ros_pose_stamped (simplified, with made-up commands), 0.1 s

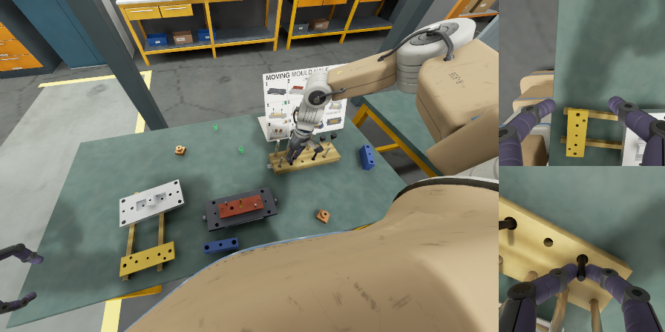R 383 -365 72, 0 0 -100, -28 96 0, 5, tips 0 -12 145, 0 10 146. L 288 419 172, 0 0 -100, 100 0 0, 59, tips 0 38 146, 0 -38 146. Base. Head -24 56. Camera 81 -29 632, 51 -23 -83, -41 -91 0
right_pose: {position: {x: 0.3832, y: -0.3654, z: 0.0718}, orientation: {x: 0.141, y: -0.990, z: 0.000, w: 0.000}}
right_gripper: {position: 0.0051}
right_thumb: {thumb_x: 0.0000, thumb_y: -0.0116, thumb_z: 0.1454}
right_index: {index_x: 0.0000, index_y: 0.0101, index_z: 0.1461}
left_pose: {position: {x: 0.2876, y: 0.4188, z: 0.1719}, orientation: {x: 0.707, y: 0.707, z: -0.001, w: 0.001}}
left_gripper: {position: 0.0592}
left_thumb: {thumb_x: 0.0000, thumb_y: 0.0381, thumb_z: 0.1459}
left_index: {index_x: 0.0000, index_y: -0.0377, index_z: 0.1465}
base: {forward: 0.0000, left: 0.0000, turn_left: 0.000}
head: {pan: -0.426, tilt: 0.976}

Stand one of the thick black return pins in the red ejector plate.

right_pose: {position: {x: 0.3832, y: -0.3654, z: 0.0763}, orientation: {x: 0.141, y: -0.990, z: 0.000, w: 0.000}}
right_gripper: {position: 0.0000}
right_thumb: {thumb_x: 0.0000, thumb_y: -0.0045, thumb_z: 0.1424}
right_index: {index_x: 0.0000, index_y: -0.0004, index_z: 0.1415}
left_pose: {position: {x: 0.2876, y: 0.4189, z: 0.1718}, orientation: {x: 0.707, y: 0.707, z: -0.001, w: 0.001}}
left_gripper: {position: 0.0587}
left_thumb: {thumb_x: 0.0000, thumb_y: 0.0388, thumb_z: 0.1460}
left_index: {index_x: 0.0000, index_y: -0.0378, index_z: 0.1464}
